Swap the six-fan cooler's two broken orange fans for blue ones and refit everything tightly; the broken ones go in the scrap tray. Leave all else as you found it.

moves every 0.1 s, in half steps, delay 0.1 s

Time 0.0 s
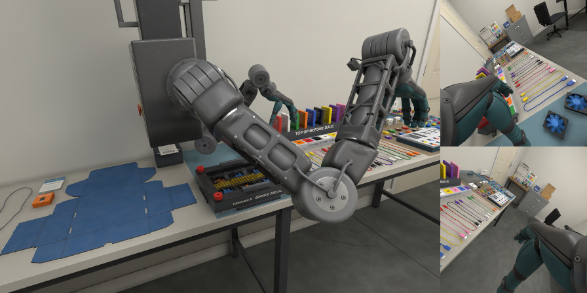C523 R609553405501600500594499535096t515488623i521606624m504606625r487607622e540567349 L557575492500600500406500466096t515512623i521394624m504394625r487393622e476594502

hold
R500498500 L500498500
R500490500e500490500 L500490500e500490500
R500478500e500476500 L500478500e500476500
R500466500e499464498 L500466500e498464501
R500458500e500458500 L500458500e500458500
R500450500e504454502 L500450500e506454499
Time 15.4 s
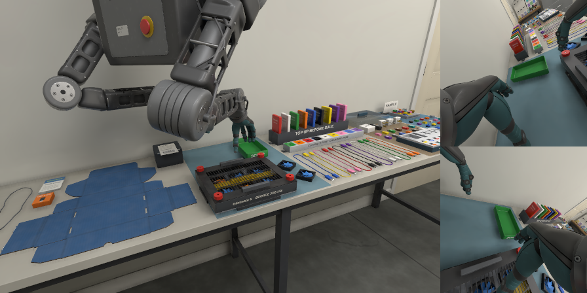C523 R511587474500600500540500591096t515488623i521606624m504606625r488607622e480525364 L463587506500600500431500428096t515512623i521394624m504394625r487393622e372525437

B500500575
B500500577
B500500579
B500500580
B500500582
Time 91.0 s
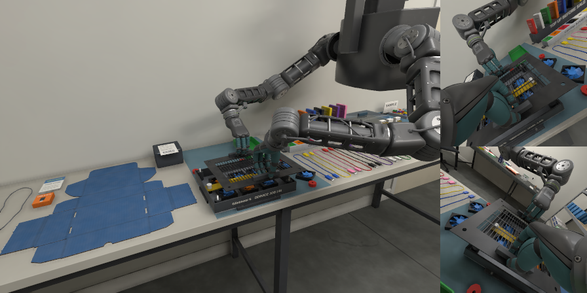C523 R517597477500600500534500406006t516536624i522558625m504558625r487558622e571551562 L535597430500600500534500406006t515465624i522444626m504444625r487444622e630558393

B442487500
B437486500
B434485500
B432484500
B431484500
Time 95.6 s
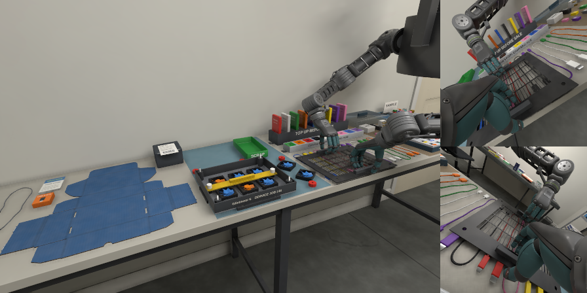C523 R611613504500600500534500406046t515517624i521582624m504573624r488574622e660551589 L629614457500600500534500406041t515481624i521425625m504425625r488425622e722560425

Rt500502500i500492501 Lm500501500
R502500499
R501494502i500493500 L501492502
R501482502 L501482502
R500466500m500499500 L500466500
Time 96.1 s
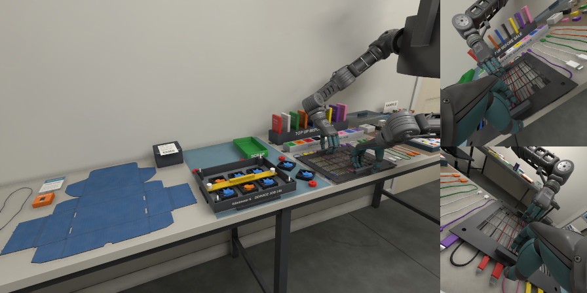C523 R612613504500600500534500406041t515519624i521574625m504577625r488574622e660551590 L629613458500600500534500406041t515481624i521425625m504426625r488425622e722560425

R497458499i501500500m500498500 L499460498
R497472499i500501500 L499472498
L500490500
R502498499
hold
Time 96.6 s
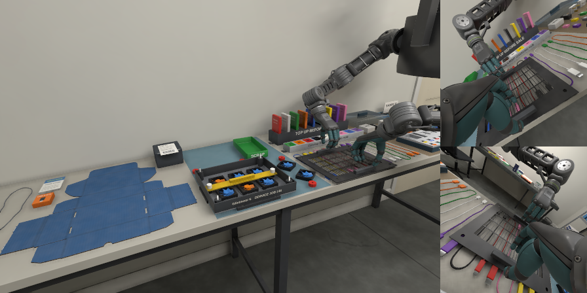C523 R611606504500600500534500406040t515519624i521574625m504575625r488574622e659550592 L629606457500600500534500406041t515481624i521425625m504426625r488425622e722558423

hold
hold
L498500501
L497500499
R499500498
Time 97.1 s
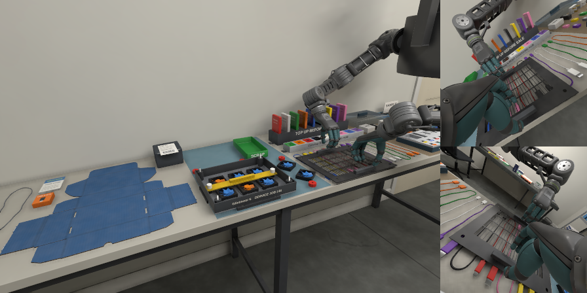C523 R611606504500600500534500406040t515519624i521574625m504575625r488574622e659549592 L629606457500600500534500406041t515481624i521425625m504426625r488425622e722558423

hold
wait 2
Li500499500
Lt500507502i499491502m500508497r500506498
Lt500518501i497480501m501522480r500520487
Lt500526499i495474498m502529461r502531468
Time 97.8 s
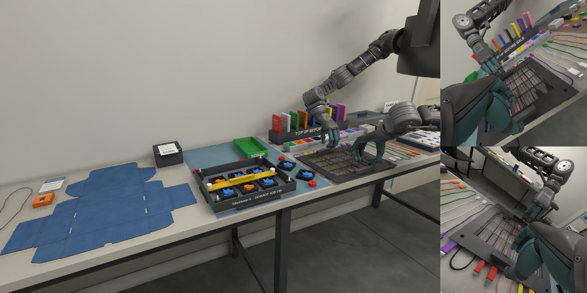C523 R611606504500600500534500406040t515519624i521574625m504575625r488574622e659549591 L629606457500600500534500406048t515489626i520415627m504437619r488434618e722558423

Lt500523497i495479496m502520456r502526454
Li497489497m501507472r502514463
Li499496499
Lm500500497r500501493
Lt500501500r500499495
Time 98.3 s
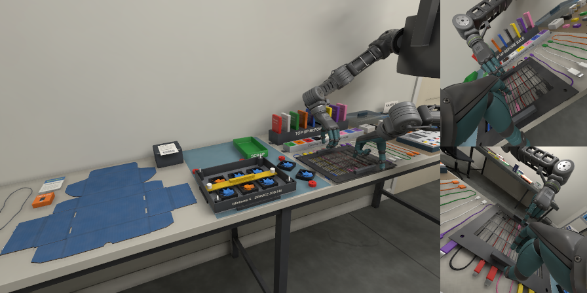C523 R611606504500600500534500406040t515519624i521574625m504575625r488574622e659549591 L629606457500600500534500406071t515511623i515394623m506456576r490461570e722558423

hold
hold
Ri500501501
Rt500495501i500507502m500493497r500498499
Rt500485502i498517502m500481485r501483491
Rt500475500i496525499m501471466r501470474
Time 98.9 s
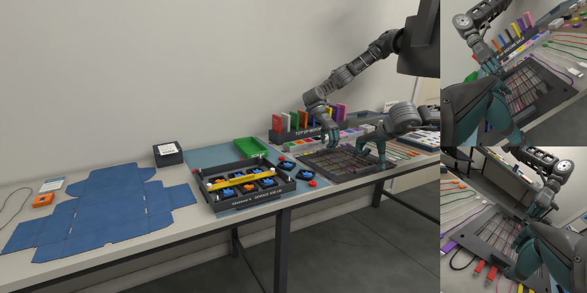C523 R611606504500600500534500406046t515513626i520583627m504566620r488569619e659549591 L629606457500600500534500406072t515512623i515394624m506457575r490460566e722558423

Rt500475497i495523496m502477460r502469458
Rm502489467r500484458
Rt500492498m501498483r501497475
Rm500500493r501500490
Rr501500495
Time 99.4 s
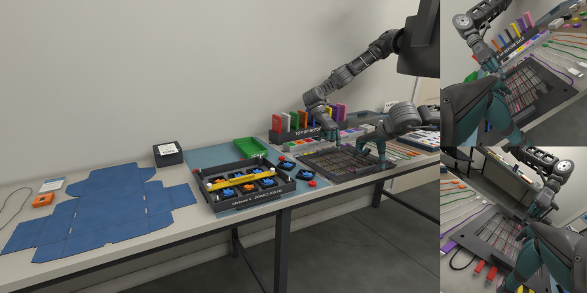C523 R611606504500600500534500406072t515488623i515605623m506543575r490540570e659549591 L629606457500600500534500406072t515512623i515394624m506457575r490460566e722558423

hold
hold
hold
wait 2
Rt500506501i500488502 L504474507t500488502i500512502
R500496500t500512501i500481502 L510452517500502500500t500484500i500518498
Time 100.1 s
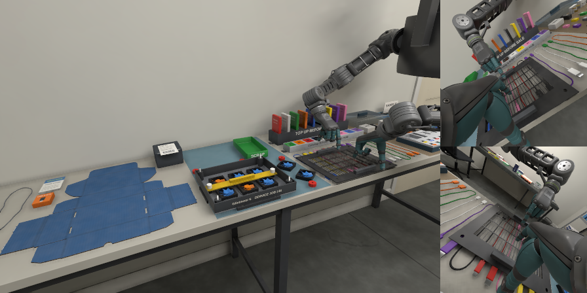C523 R611606504500600500534500406069t515489623i515603624m506543575r490540566e659549591 L629605458500600500534500406068t515510624i515398624m506457575r490460566e722558423

R503476498t500514501i500483501 L525462543500506500500t500485498i500516496
R509458492501500497500t500513500i500487500 L542488573500510500500t500490493i500513486
R533466476504500491500t500513500i500487500 L553510592500510500500t501489486i501511485
R555486459506500483500t500513500i500487500e497486471 L553516592500510500500t501490486i501510489
R568502447509498479500t500512500i500488500e500478463 L556518588500512500500t501489489i501510495
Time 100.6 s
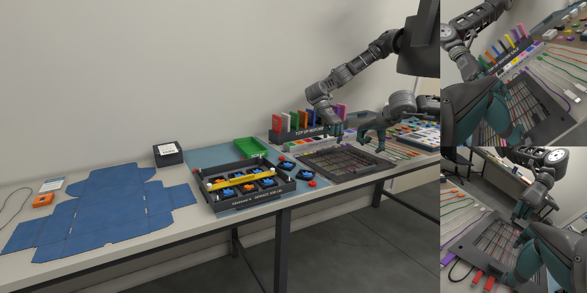C523 R618600499507600502534500406034t515511624i515576625m506543575r490540566e658547589 L640601476500600500527500404031t516486611i516424609m506457575r490460566e727559423

R562510452507498480500t500511500i500488500e499478462 L554516589500512500500t501488495
R549510465505500485500t500509500i500496500e501484469 L552516590502510499500i501505500
R533508476503500489500t500509500i500495500e501486478 L549516585502510499500t500497499i500504500
R516504488501500495500t501500500i500498500 L538514566500508500500t500501500
Rt501505499i501490498m500500499r500500499 L526510545500506500500t500501500i500502500
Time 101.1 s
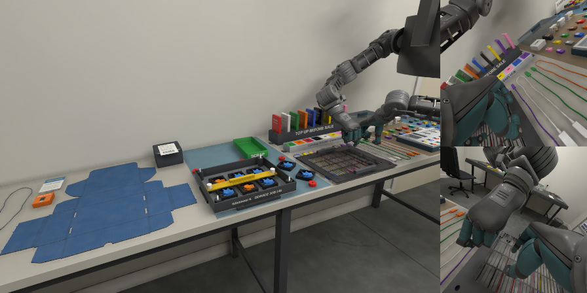C523 R630602491519598507535500406016t515523624i516566625m506543574r490540566e658543582 L653606499500600499517499401017t517477606i517432608m506457575r490460566e730564427

Rt500504500i500498500m500501500r500501500 L513504523t500497500
Ri499500500 Lt500499500i500501500
Rt499503501 L500500500t500495499i501506498m500500498r500500498
Rt500508498i501492498m500500499r500500499 Lt500498499i500502499m500500499r501500500
Rt500502500i500499500m500499500r500499500 Lt501499500i500499500r500500501 B501500500
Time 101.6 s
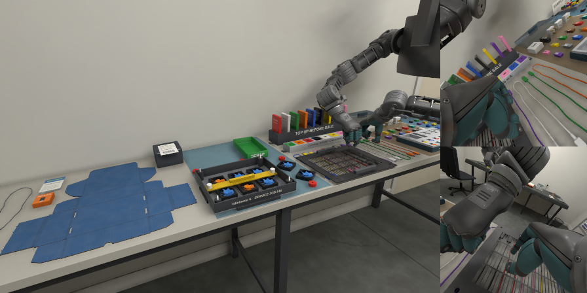C523 R630601491519598507535500406008t515530624i515562625m506544574r490541566e658543582 L655606501500600500516500401011t517472606i518436607m506457573r490460565e730565428

Rt500499500i500502501 Lm500500501r500500501 B505501500
Ri499505501m500500501 Lt500500501 B511503500
B520505500
B529506500
B537508500
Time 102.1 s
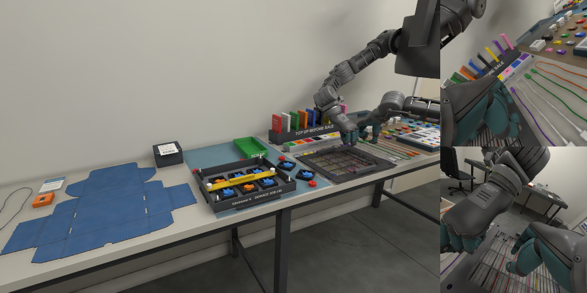C523 R623602488519598507535500406009t515529624i515564625m506544575r490540566e650543580 L648606498500600500516500401012t517472607i517433607m506457574r490460566e722565425

B544510500
B551511500
B556513500
B561514500
B565514500
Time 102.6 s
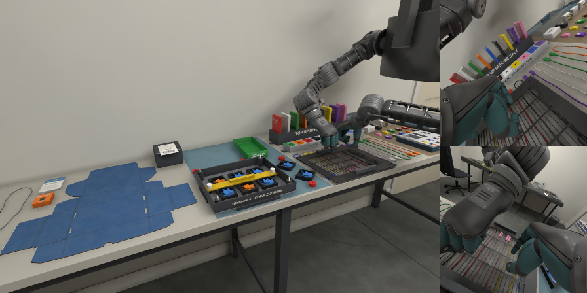C523 R593602477519598507535500406009t515529624i515564625m506544575r490540566e624543570 L617606487500600500516500401012t517472607i517433607m506457574r490460566e696565415

B567515500
B569516500
R501500497 B570516500
B570516500
B568515500
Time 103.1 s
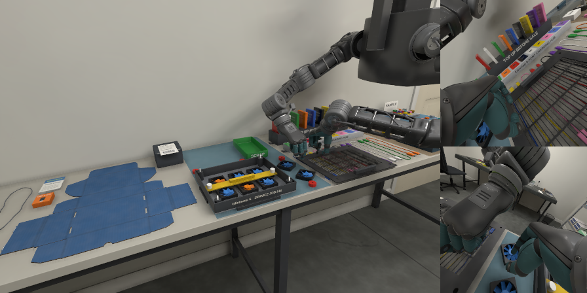C523 R560602465519598507535500406009t515529624i515564625m506544575r490540566e588543557 L585606475500600500516500401012t517472607i517433607m506457574r490460566e660565402

B565515500
B562514500
B558513500
B552512500
B545510500
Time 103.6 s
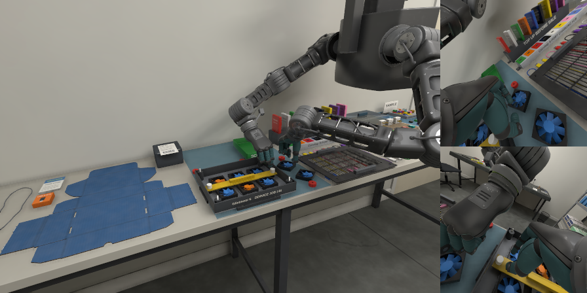C523 R526601453519598507535500406009t515529624i515564625m506544575r490540566e557543545 L551606463500600500516500401012t517472607i517433607m506457574r490460566e629565391

B539508500
B531507500
B523506500
B515503500
hold
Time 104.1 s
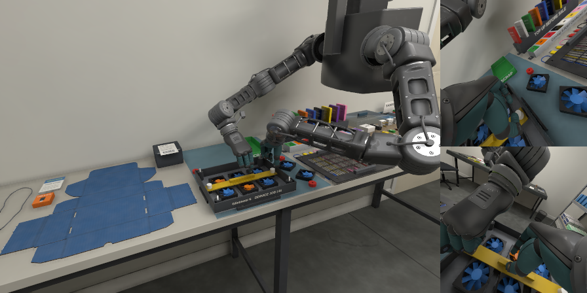C523 R514601448519598507535500406009t515529624i515564625m506544575r490540566e542543540 L539606458500600500516500401012t517472607i517433607m506457574r490460566e614565386

hold
hold
hold
hold
hold
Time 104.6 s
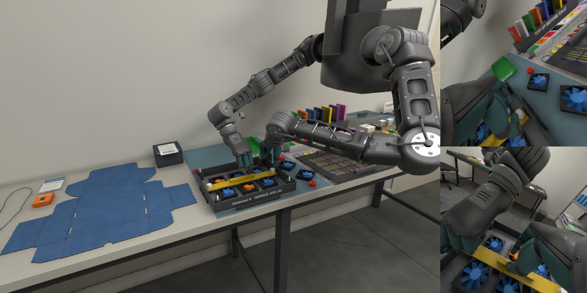C523 R514602449519598507535500406009t515529624i515564625m506544575r490540566e542543540 L539606459500600500516500401012t517472607i517433607m506457574r490460566e614565386

hold
hold
hold
hold
R500520500 L502520499
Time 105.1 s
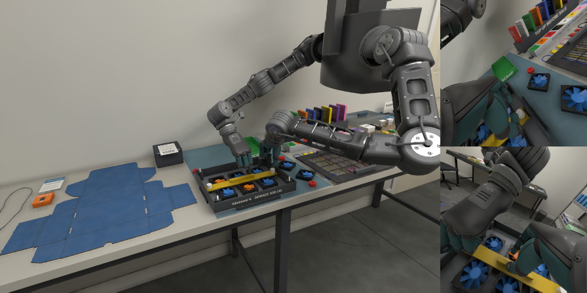C523 R514602449519598507535500406009t515529624i515564625m506544575r490540566e542543540 L539606459500600500516500401012t517472607i517433607m506457574r490460566e614565386

R497538499e505498485 L503538498
R500540500e501494486 L504540500
R497526499e501494490 L503528501
R497516499e502498492 L500518500
R500508500e500498496 L499510498
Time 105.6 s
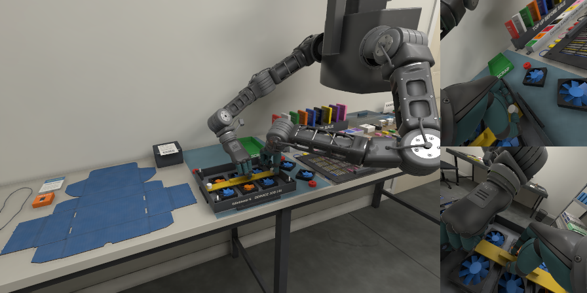C523 R514609449519598507535500406009t515529624i515564625m506544575r490540566e543543537 L539614459500600500516500401012t517472607i517433607m506457574r490460566e616567387

R500504500
hold
R500500500
L500500500
Lt500495500i500504501
R501506502
R501510502 Li500505500
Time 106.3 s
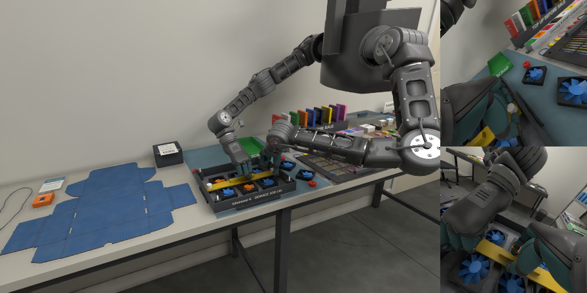C523 R514610449519598507535500406009t515529624i515564625m506544575r490540566e543543537 L539615459500600500516500401008t517469607i518436608m506457574r490460566e616567387

R502514503 Lt500502500i500505500
R503520505 L501500502i501506500
R502526508t500501500 Lt500502499i500501499
R504530507i499502501 Lt501495497i501505496m500500499r500500499
R505534509i499503501 L502494499t501488495i502509494m500500497r500500497
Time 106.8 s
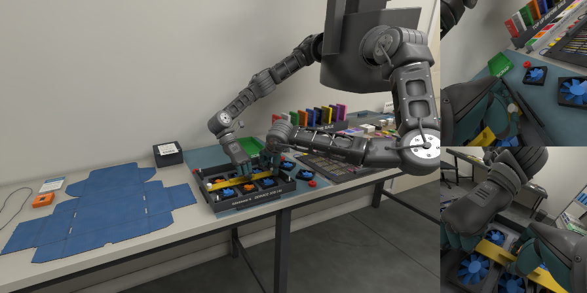C523 R514610448519598506535499406010t516528624i516563625m506544575r490540566e543543537 L539615459500600500516500401008t517471606i518440608m506457574r490460566e616567387

R505536509t499502500i499503501 L503484501t501490496
Rt499507499i500498500m500500498r500501499 L503478501t501490496i502511494m500500497r500500497
R506538510t499512497i500493498m500500497r500500497 L503478501t501489494i502512492m500500497r500500497
Rt500515496i501490497m500500497 L503480501t501488493i502513492m500500497
Ri501490497m500500497r500500497 L504486500i503513492m500500497r500500497
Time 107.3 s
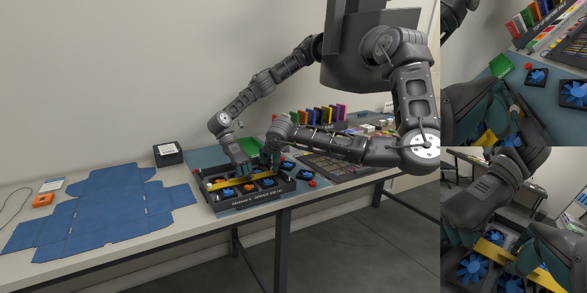C523 R514610448519598506535499406009t517529624i516561624m506544573r490540564e544543536 L539611459500600500516500401004t518468606i518440608m506457569r490460561e615566386

Rt499516495i501488496m500500497r500500497 L505492501t500485493i503516492m500500497
Rt499517495i501487496m500500497r500500497 L505494501i503516491m500500497r500499497
Rm500500497r500500497
Rt500519494i502486495m500500497r500501497 Lt501485492m500499498r500499498
Rm500500497
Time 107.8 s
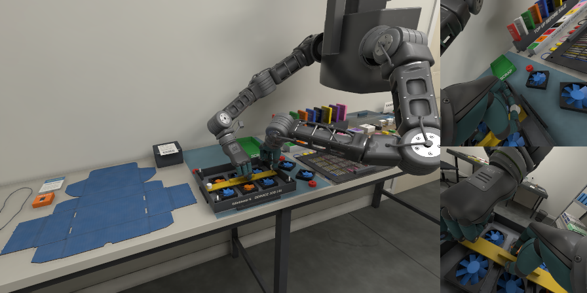C523 R514610448519598506535499406009t517529624i516561624m506544568r490540559e544543536 L539609458500600500516500401004t517467607i520440609m506456565r490459557e615566386

Rm500500497r500501498
Rt500521494i502484495m500500497r500501498 Lt502485492m500499498r500499499
Rt500522493i502483494
Rm500501498r500501499 L506500503
Rt499520494i501484495r499501499 L511500503
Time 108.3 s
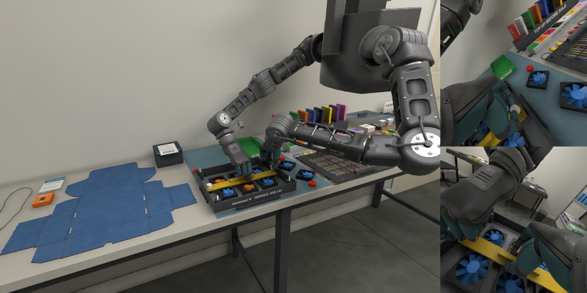C523 R513610448519598506535499406009t518529624i517561624m506544564r490542556e544543536 L539609458500600500516500401005t518467607i520440609m506455562r490458556e615566386

L511502503
Rt499519495i501486495
Rt499517495i501487496
Rt499515496i501489497
R507536512i501490497 L505496504
R503518510t499511497i501493498m500500502r501500502 L506474510t502488493i501513492r500499500
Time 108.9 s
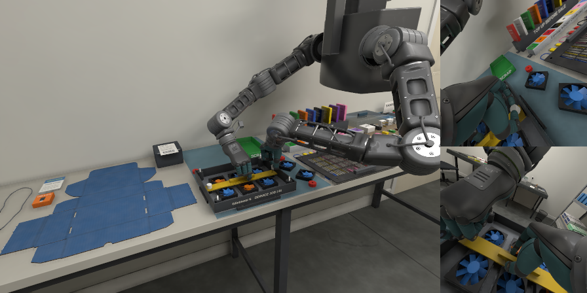C523 R514610448519598506535499406009t517529624i516561624m506545563r489543556e544543536 L540609459500600500516500401005t518467607i520440609m506455562r490457556e615565386

R502496508t498504499i499500500m500497504r501498506 L510452522500498500500t502489494i500512493
R500472504t498498501i499505501m500499509r500498506e486484515 L518464552500494500500t502490495
R495448499499500503500t499496501i499505501m500499506r500499506e477464520 L527492586500492500500i498511493
R473442493495500515500t499495501r500499505e477462520 L529512606502490499500t501491495i502510494
R454452485489500529500t500498500i500501500m500500502e481468518 L530518607500490500500
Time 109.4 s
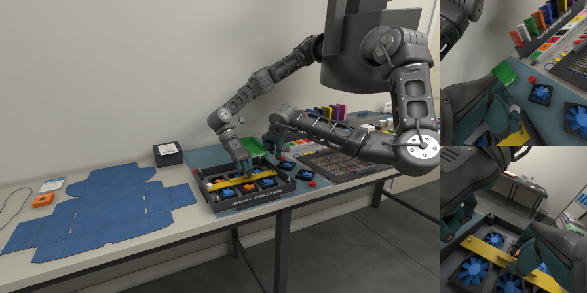C523 R511602448515599506535500406013t515527624i515568626m506543570r490541564e540538540 L545603475500600500522500402005t519468606i518441608m506455562r490457556e612570392

R440474477485500539500m500500502 L533522605500490500500t500491496i502509495
R434494474484500544500m500500502r500500501 L533520605501490502500t500492496
R429504474482500545500m500500502 L533522605501488502500
R429508474482500545500 L533522605500488500500
R430508476484500544500m500501502 L530532596500492500500
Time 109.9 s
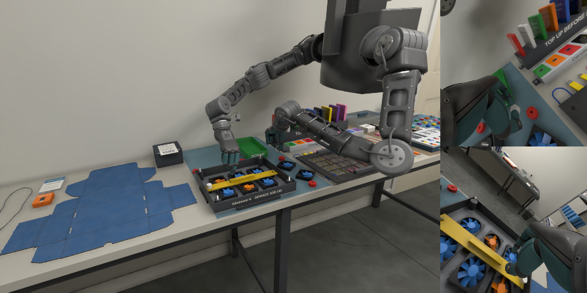C523 R492599441477597491535500406013t515527624i515567625m507543573r490540566e539536541 L554608503500600500531500405005t519468606i518440608m506455562r490457556e611581410

R438508476485500541500 L525542580500494500500e518526563
R451508480489500532500 L516548548500496500500e521518541
R468508489492500523500 L509544520
R482508492 L501530502501498502500
R494510497499500505500 L498514497
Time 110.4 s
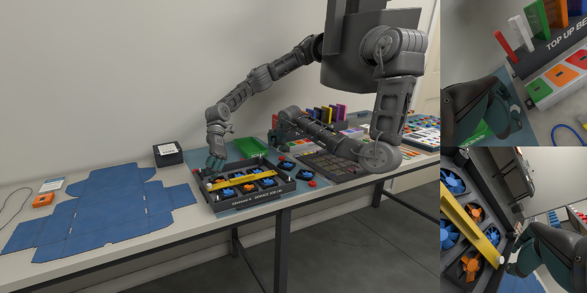C523 R480600436454587483535500406014t515527624i515567625m507544575r490540566e540538538 L557618515500600499534499406005t519468606i518440608m506455562r490457556e615585419

R501512497 L499504498
R501512502
hold
hold
hold
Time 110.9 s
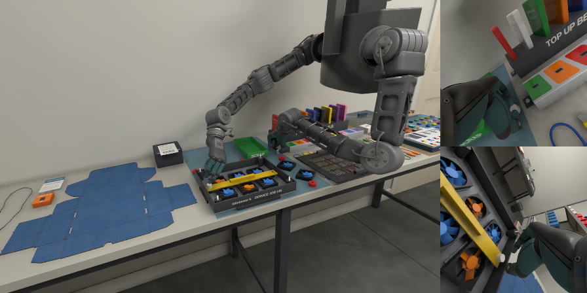C523 R480602436453586483535500406014t515527624i515567625m507544575r490540566e541539537 L557619515500600500535500406005t519468606i518440608m506455562r490457556e615585419

Lt499492496
hold
R502500499
hold
hold
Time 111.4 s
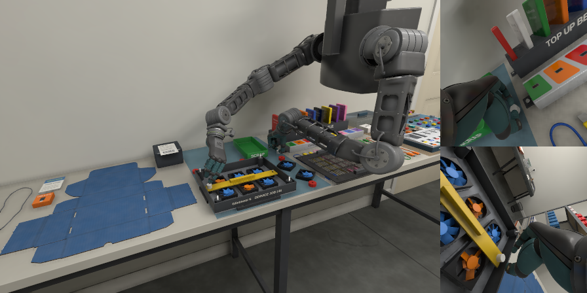C523 R480602436453586483535500406014t515527624i515567625m507544575r490540566e541539537 L557619515500600500535500406005t519467606i518440608m506455562r490457556e615585419

hold
R500510500 Lt500496498i501505497
R503520501499500498500 Lt500499500i500501500
R503526501 Lt500502500i500498500
R502524499 Lt500504500i500496500
R500520500 L500494500t499509500i499490500m500501502r500501502
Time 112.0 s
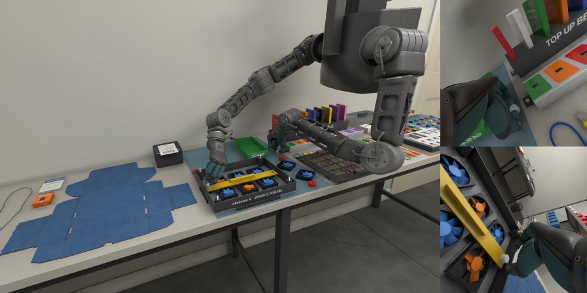C523 R480606436453587482535500406014t515527624i515567625m507544575r490540566e543541536 L557619515500600500535500406007t519469607i518439608m506455562r490457556e615585419

R502516499 L500482500t498510501i498490499m500501507r500501505
R500510500 L498466501t499505500i499494499m500502507r500501505
R500504500 L499456503t499501500m500501507r500501505
R498502501 L499454503m500500505r500501504
L500460500m500499504r500502504
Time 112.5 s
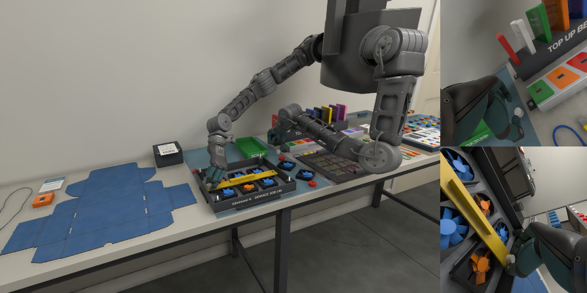C523 R480609436453587482535500406014t515527624i515567625m507544575r490540566e544542534 L557610515500600500535500406019t517477607i517429607m506457572r490459563e613585420

L502476499
L502492499r500501502
L500498500r500500501
hold
hold
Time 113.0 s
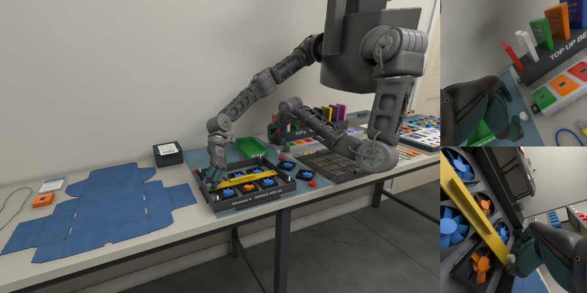C523 R480609436453587482535500406014t515527624i515567625m507544575r490540566e544542534 L557607515500600500535500406020t517477607i517429607m506456574r490460566e612585420

hold
L497500499
L495500499
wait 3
Li500500501
Lt501503505i499495508m500500507
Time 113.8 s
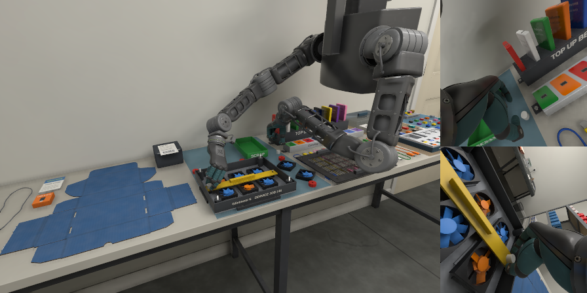C523 R480609436453587482535500406014t515527624i515567625m507544575r490540566e544542534 L557607515500600500535500406020t517477607i517429608m506456574r490460566e611585420

Lt501513514i501483516m499496526
Lt501525516i503472515m499472545
Lt498529510i506476508m499448541
Lt498521503i506487502m500445523
Lt498511499i504493499m502467505
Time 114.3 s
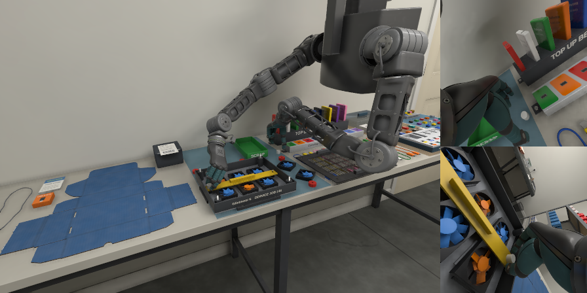C523 R480609436453587482535500406014t515527624i515567625m507544575r490540566e544542534 L557607515500600500535500406090t516508624i522397625m505410625r490460566e611585420

Lt499504499m502484500
hold
hold
Lm500499500
L499492498t500487501i500508501m500508499
L496464493t500483501i500512501m500512499
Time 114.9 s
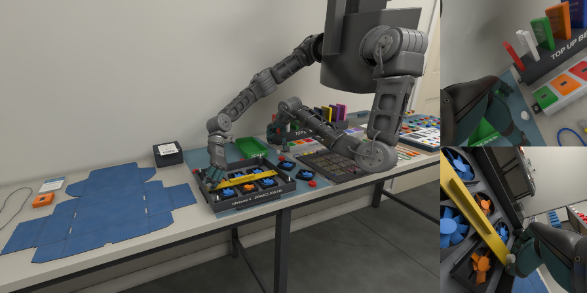C523 R480609436453587482535500406014t515527624i515567625m507544575r490540566e544542534 L557607515500600500535500406096t515509624i524396625m507396625r490460566e611585420

L486442480t500485501i500511500m500512500
L466450450t499487500i500506498m500513500
L449470423t500486500i500509499m500513500
L441488407t500487500i500513500m500512500
L440498405t500491500i500514500m500512500
